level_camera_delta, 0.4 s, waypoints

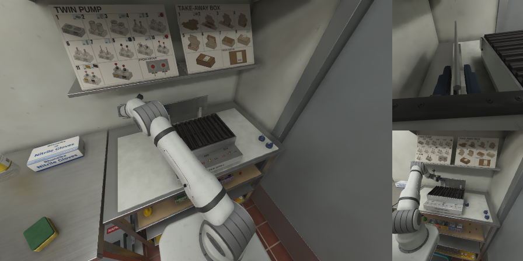R -178 469 694, 91 17 38, 38 3 -92, 22. Base. Camera 1542, 0 68 73, 100 0 0

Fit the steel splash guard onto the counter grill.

R503499501500500500478 B500500500
